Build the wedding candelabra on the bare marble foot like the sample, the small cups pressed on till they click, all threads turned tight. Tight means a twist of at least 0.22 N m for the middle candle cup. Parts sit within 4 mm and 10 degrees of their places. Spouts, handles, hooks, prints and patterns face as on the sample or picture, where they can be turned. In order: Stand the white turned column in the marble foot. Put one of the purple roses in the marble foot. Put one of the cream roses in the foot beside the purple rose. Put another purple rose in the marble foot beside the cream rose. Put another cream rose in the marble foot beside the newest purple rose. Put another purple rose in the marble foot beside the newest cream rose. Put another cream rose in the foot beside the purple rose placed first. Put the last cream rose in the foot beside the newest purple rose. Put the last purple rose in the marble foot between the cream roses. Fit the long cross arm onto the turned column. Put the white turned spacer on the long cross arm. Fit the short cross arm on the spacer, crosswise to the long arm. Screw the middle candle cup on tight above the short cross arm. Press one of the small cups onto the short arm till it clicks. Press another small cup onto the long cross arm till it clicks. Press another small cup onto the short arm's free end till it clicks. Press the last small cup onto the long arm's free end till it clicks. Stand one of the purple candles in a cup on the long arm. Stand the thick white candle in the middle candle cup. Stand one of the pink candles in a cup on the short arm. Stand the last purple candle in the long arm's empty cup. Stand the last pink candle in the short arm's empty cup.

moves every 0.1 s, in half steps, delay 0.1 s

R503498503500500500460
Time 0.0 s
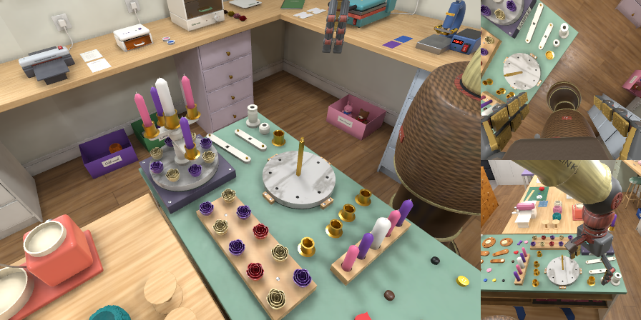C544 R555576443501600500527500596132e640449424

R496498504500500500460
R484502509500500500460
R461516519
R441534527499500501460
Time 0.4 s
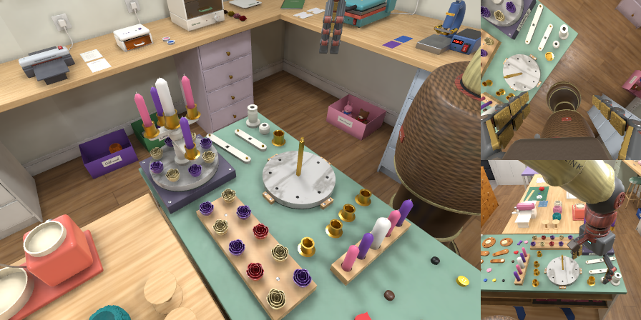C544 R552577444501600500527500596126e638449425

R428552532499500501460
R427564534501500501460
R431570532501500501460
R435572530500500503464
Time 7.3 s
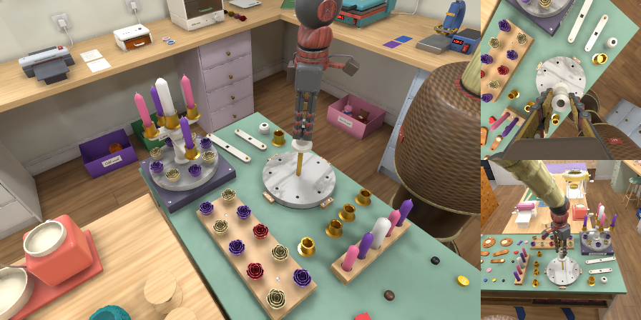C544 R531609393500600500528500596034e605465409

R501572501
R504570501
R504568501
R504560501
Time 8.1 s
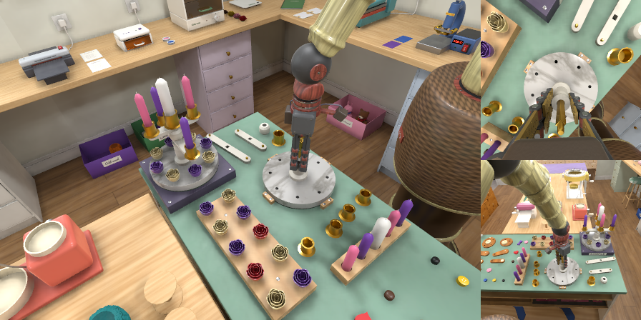C544 R531636393500600500528500596034e589479405

hold
R504500501500500500511
hold
hold
hold
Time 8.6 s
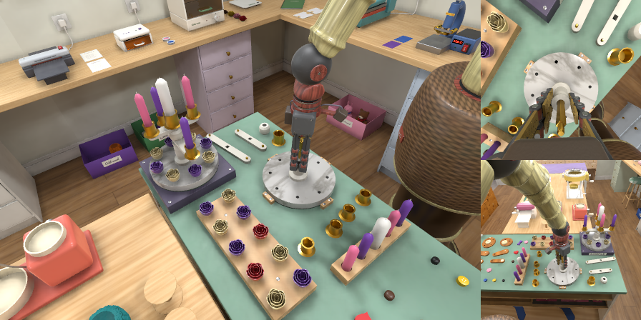C544 R531636393500600500527500596034e589479405

hold
hold
hold
hold
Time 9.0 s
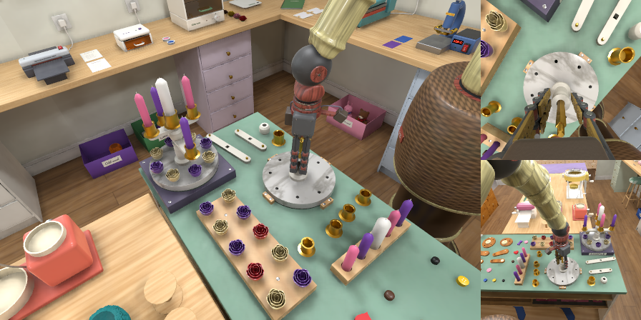C544 R531636393500600500528500596045e589480405

R501484501500500500510
R501470501
R501446501
R504426501
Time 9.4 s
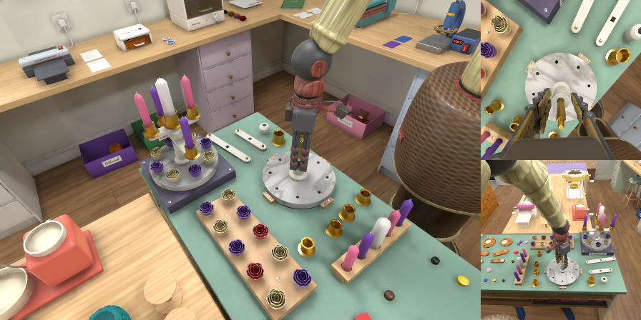C544 R531632393500600500528500596047e590478406

R503414503
R503414503
R501426501
R499440499
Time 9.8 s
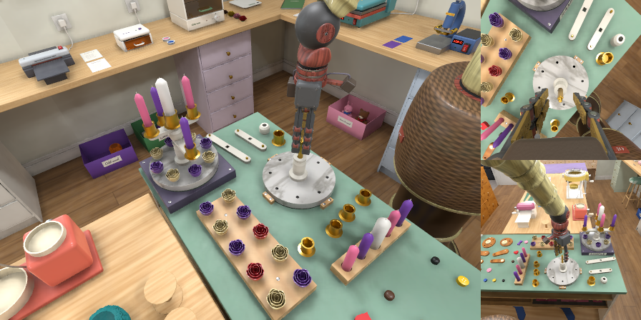C544 R531615393499600500527500596055e600469408

R484454485
R467466471
R445486451
R426502436
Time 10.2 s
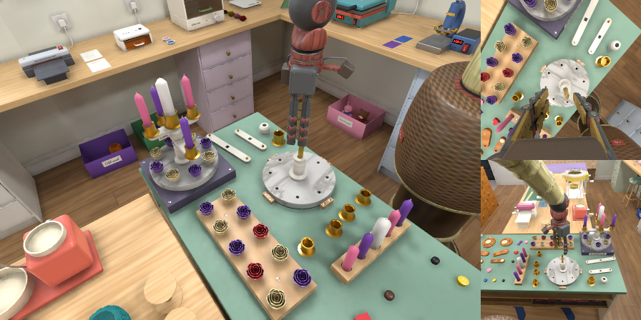C544 R525606389500600500528500596055e603466407

R420522431
R421534432
R429546436
R433554440
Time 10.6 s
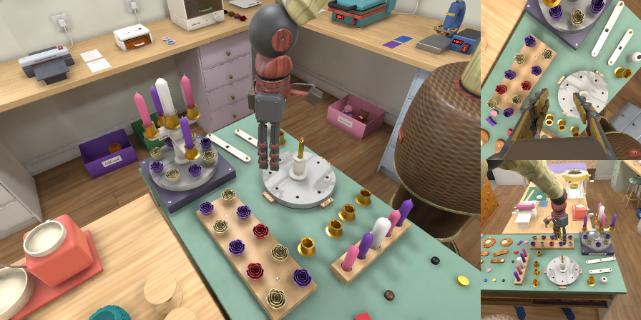C544 R507613374501600501528499596055e589477399

R436566445
R442574451
R455582460
R470584473
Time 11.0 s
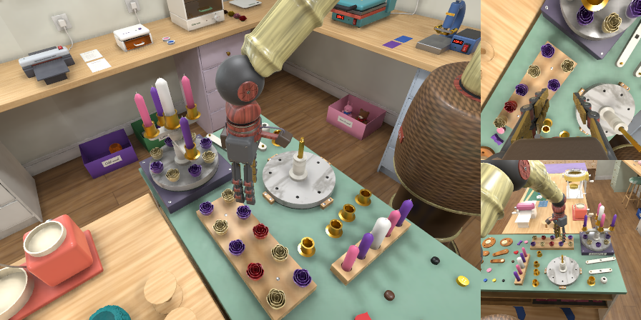C544 R494628362501600501528499596055e575494391

R487572488
R499554499
R503534503
R503520503
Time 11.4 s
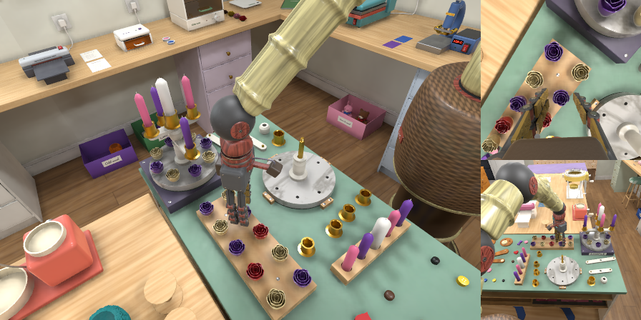C544 R490643359501600501528499596055e568507387

R503508500
hold
hold
R503496503
hold
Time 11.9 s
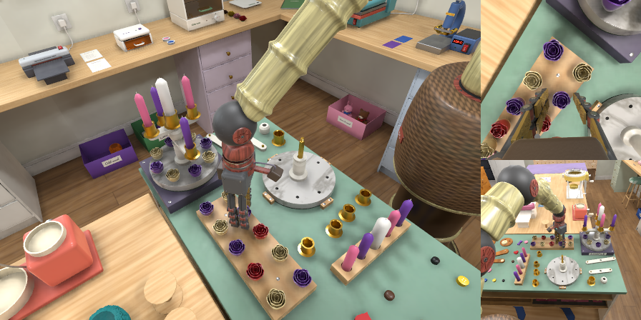C544 R491645359500600500528500596055e568508387

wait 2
R503496503500500500474
hold
R501498501
hold
R501496501
hold
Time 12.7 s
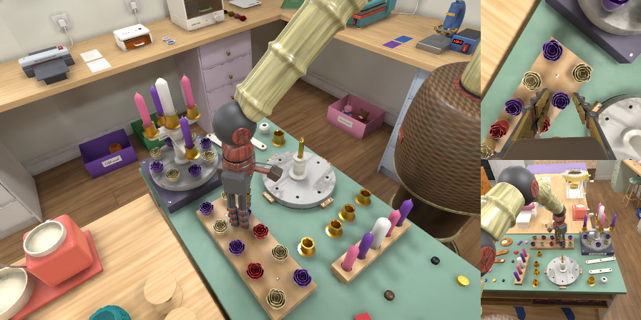C544 R490646359500600500528500596050e567509387

hold
hold
hold
R503486503500500500493
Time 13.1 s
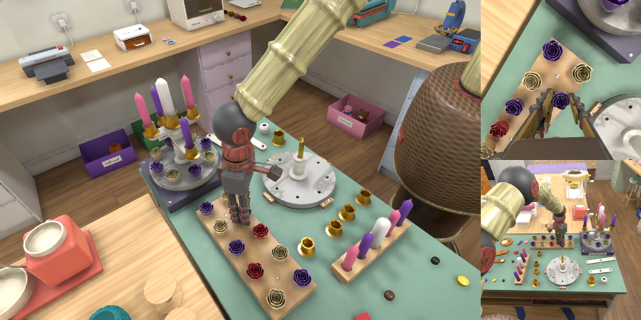C544 R490646359500600500528500596034e567509387

R503476503500500500504
R503464500
R507458501
R522462496
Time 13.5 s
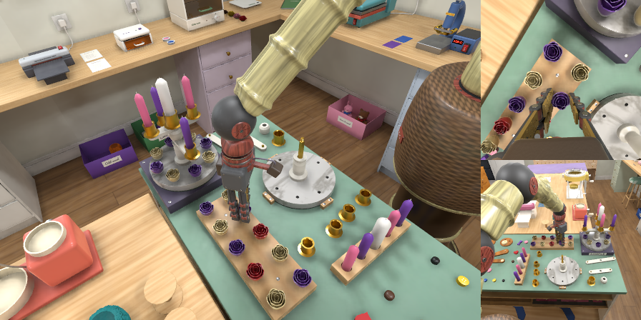C544 R490642359500600500528500596034e569506387

R546470493
R577480492
R598482496
R609486507
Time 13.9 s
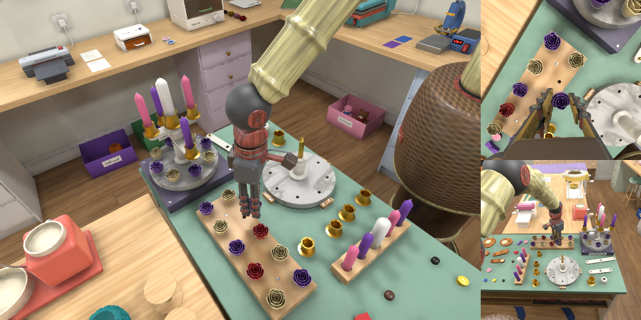C544 R500636358500600500527500596034e575497387

R612488520
R607492534
R600496547
R590498565
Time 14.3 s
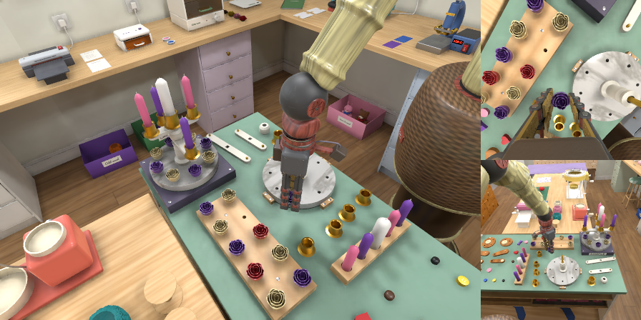C544 R523634361499600500528500596034e587485389

R581500578
R567500590
R555502598
R541504601
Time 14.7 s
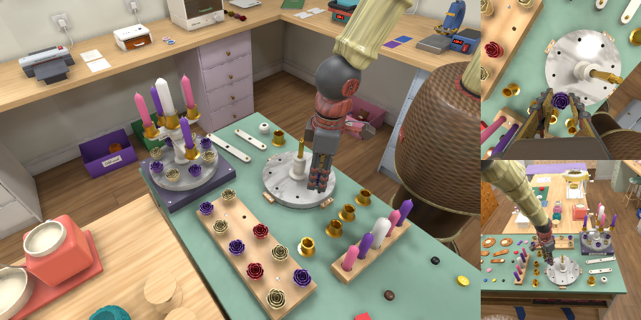C544 R541634377500600500527500596034e595477397

R530508602
R516510590
R508512575
R501510550
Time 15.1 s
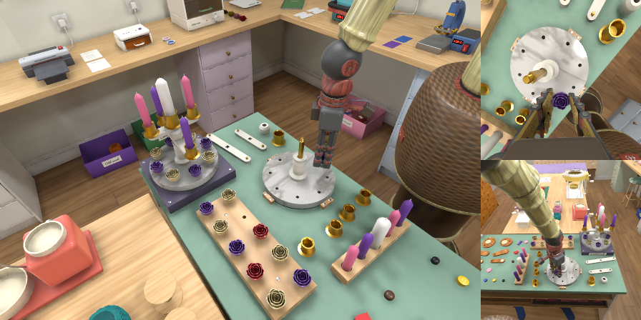C544 R547636398500600499528501596034e597475408

R500508527
R501504511
hold
hold
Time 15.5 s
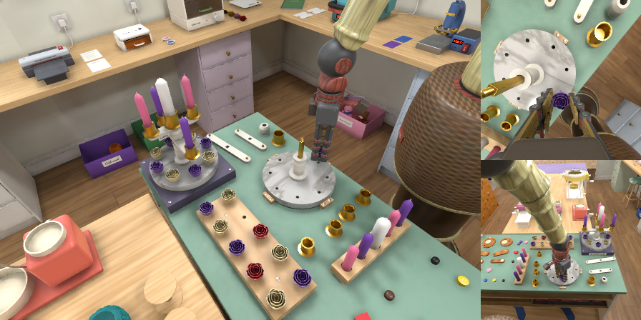C544 R547639405500600500528500596034e595476411

hold
hold
R500500500
R500504500
R500516500
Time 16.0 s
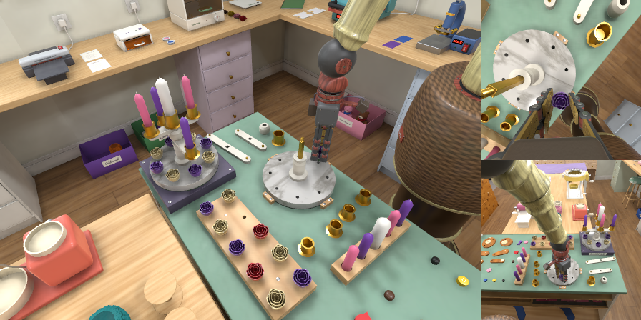C544 R547639405500600500528500596034e595476411

R501524501
R504524501
R504516501
hold
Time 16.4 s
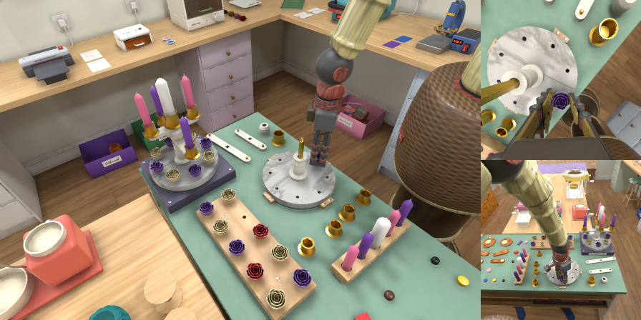C544 R547644405500600500528500596034e591480411

R501500501
hold
hold
R501498501499500501511
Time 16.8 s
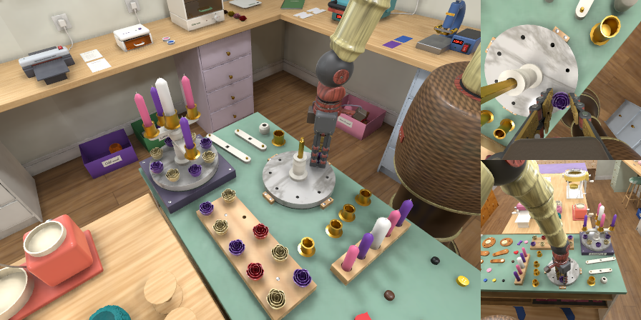C544 R547645405500600500528500596034e591480411

hold
hold
hold
hold
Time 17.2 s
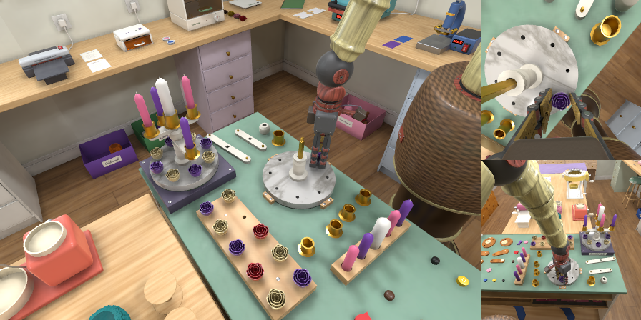C544 R547645405500600500528500596044e591480411

hold
hold
hold
R501488501500500500504
R501476501
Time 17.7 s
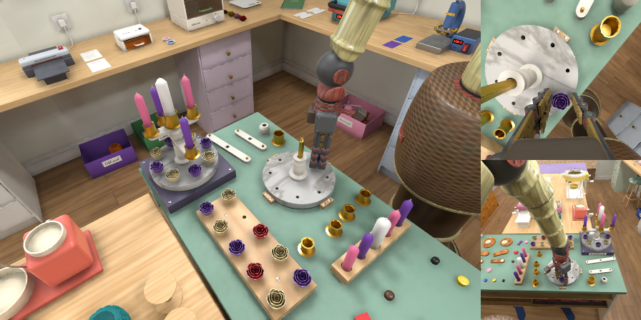C544 R547645405500600500528500596045e591480411

R503462500
R504450498
R499442483
R494442462
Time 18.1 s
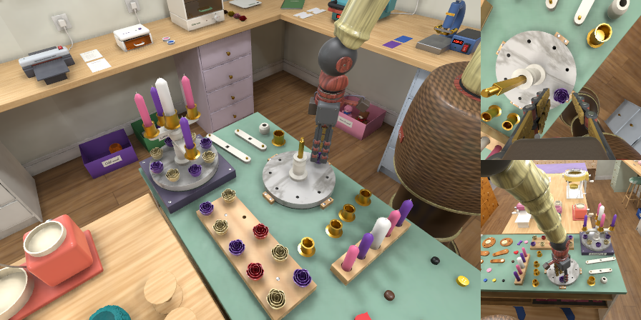C544 R547636404500600500528500596049e596475412

R488448435
R481456416
R474468407
R471478404
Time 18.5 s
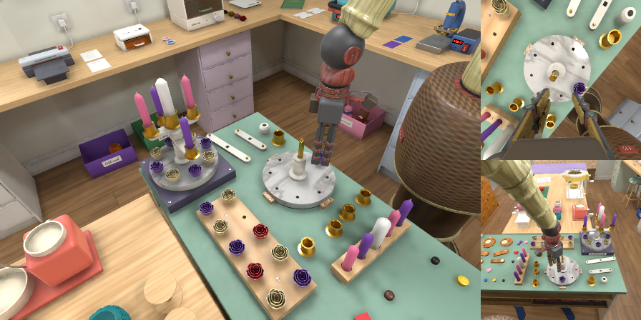C544 R543626389500600500528500596049e601471406

R465484404
R464490406
R460496407
R458502409
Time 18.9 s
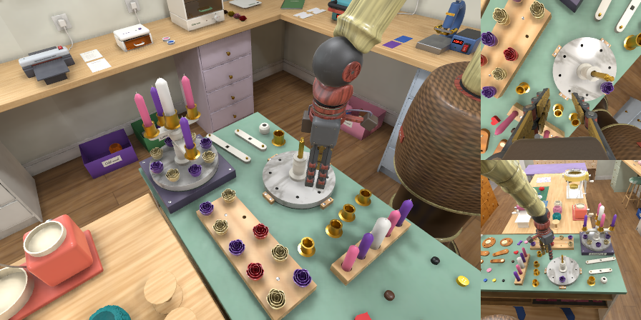C544 R535624368500600501527499596049e599473395

R454508410
R451512413
R449518416
R446524419
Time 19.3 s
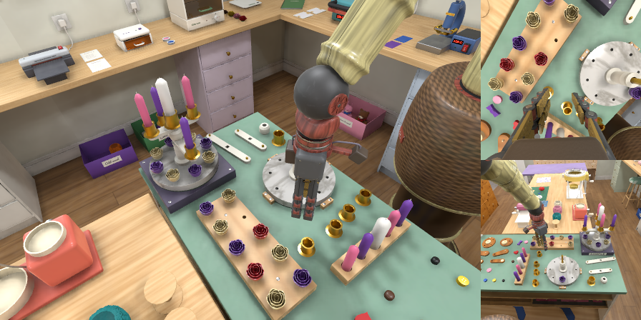C544 R524627348500600501527499596049e592482385

R449530428
R453530439
R465530458
R476530473
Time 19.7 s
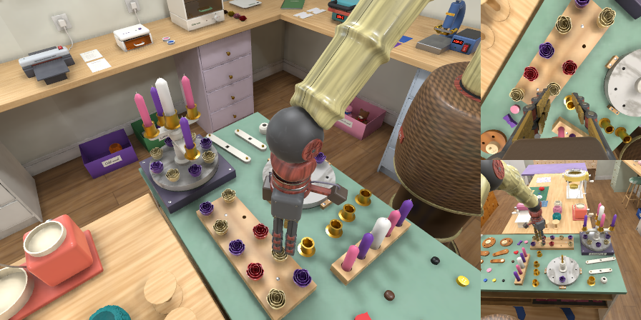C544 R513634333501600501528499596049e583495375

R491536489
R499542499
R503536503
R503522503
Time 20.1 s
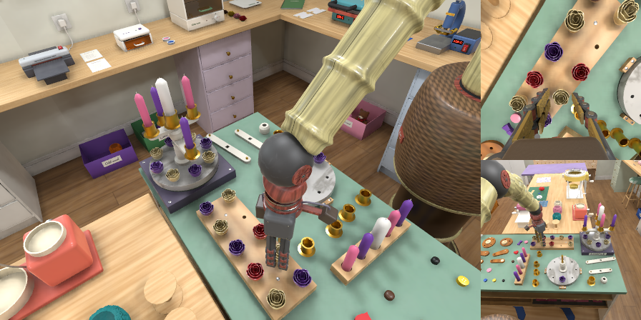C544 R511643330500600500528499596049e579503372

R503508503
hold
hold
hold
hold
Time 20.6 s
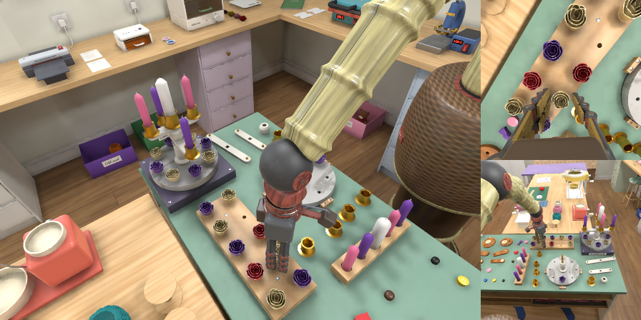C544 R511645331500600500528500596049e578505371

R501498501500500500480
hold
hold
hold
hold
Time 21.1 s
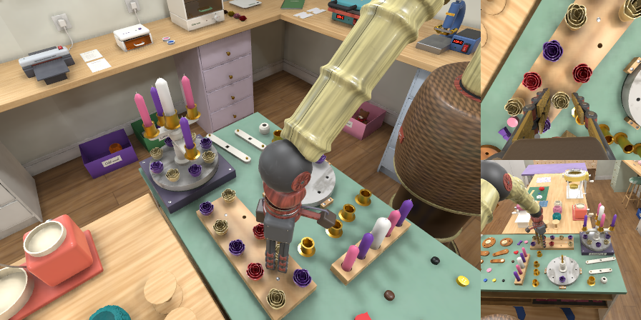C544 R511646331500600500528500596049e578505371

hold
hold
hold
R501486501
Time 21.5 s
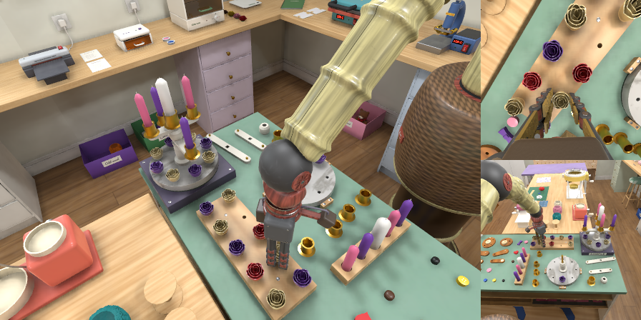C544 R511646331500600500528500596034e578505371

R501476501500500500493
R501464501499500501504
R506460505
R514460518500500500500
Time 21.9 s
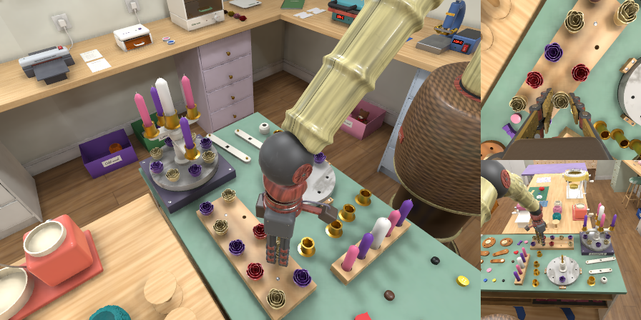C544 R510641331499600500527500596034e579502372

R526468534
R541476559
R554480578
R561486590
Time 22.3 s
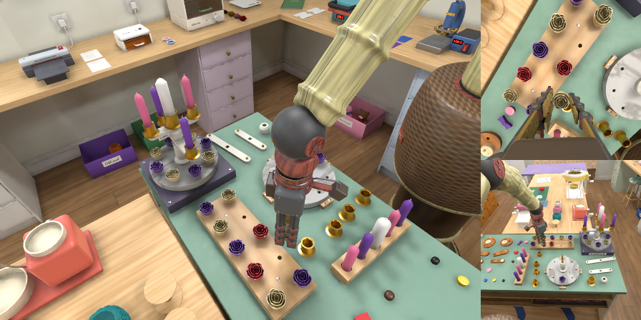C544 R517635340499600500527501596034e584494377

R563490592
R563496592
R561498590
R561500590
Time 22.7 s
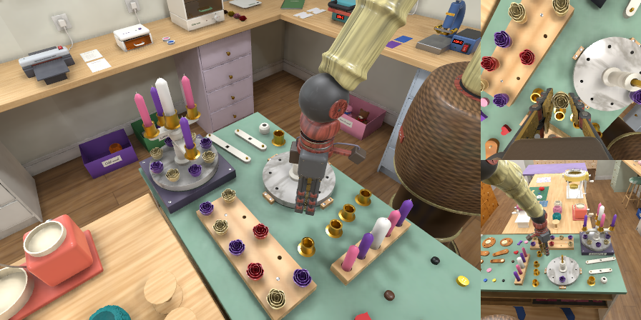C544 R530634360499600499528501596034e590483387

R561500590
R563504589
R558506585
R551510572
